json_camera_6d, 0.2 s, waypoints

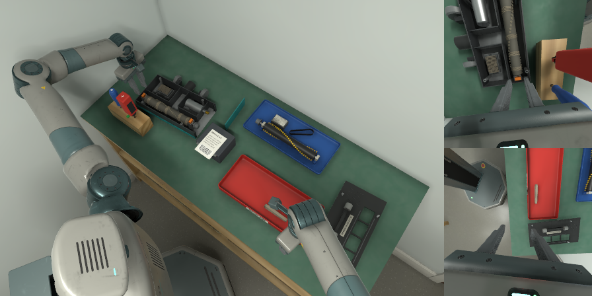R 209 270 1004, 7 44 89, 75 -61 24, 72. L -351 -258 1482, 7 45 89, -54 77 -34, 34. Base. Camera 1297, -7 -44 -89
{"right": {"position": [0.209, 0.270, 1.004], "rotation": [-0.652, -0.658, 0.376, 0.755, -0.610, 0.241], "gripper": 0.072}, "left": {"position": [-0.351, -0.258, 1.482], "rotation": [0.835, 0.462, -0.297, -0.545, 0.767, -0.340], "gripper": 0.034}, "base": [0.000, 0.000, 0.000]}

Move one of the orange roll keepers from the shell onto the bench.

{"right": {"position": [0.209, 0.270, 1.003], "rotation": [-0.652, -0.658, 0.376, 0.755, -0.610, 0.242], "gripper": 0.072}, "left": {"position": [-0.352, -0.256, 1.490], "rotation": [0.838, 0.463, -0.290, -0.542, 0.769, -0.338], "gripper": 0.034}, "base": [0.000, 0.000, 0.000]}
